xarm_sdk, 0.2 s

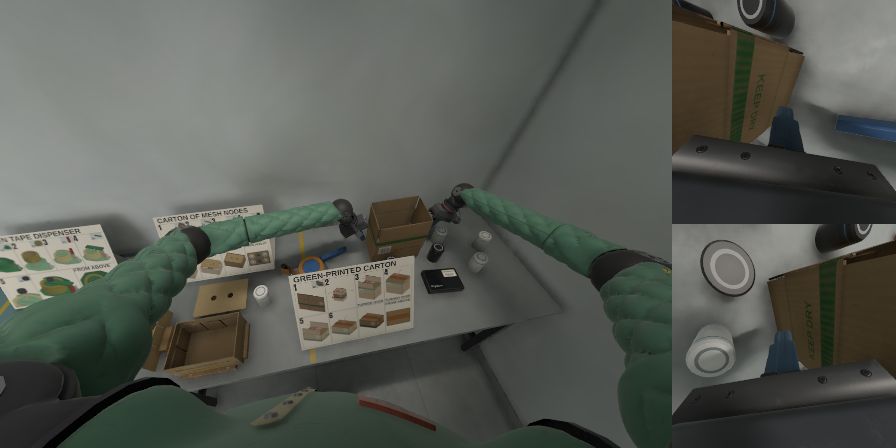R 860 -352 904, -12 46 -88, -23 85 47, 0. L 779 -57 902, 13 -45 -88, -23 85 -47, 0. Base. Camera 146 3 1674, 67 6 -74, 9 -100 0
right.set_servo_cartesian([859.6, -351.6, 904.4, 151.7, 0.1, -165.0])
right.set_gripper_position(0)
left.set_servo_cartesian([778.8, -57.4, 902.3, -151.9, 0.1, -164.6])
left.set_gripper_position(0)
base.move(0.0, 0.0, 0.0)

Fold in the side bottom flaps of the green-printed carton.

right.set_servo_cartesian([855.3, -329.5, 899.8, 148.1, 0.2, -164.0])
left.set_servo_cartesian([782.9, -78.4, 899.0, -148.5, -0.2, -164.1])
left.set_gripper_position(2)
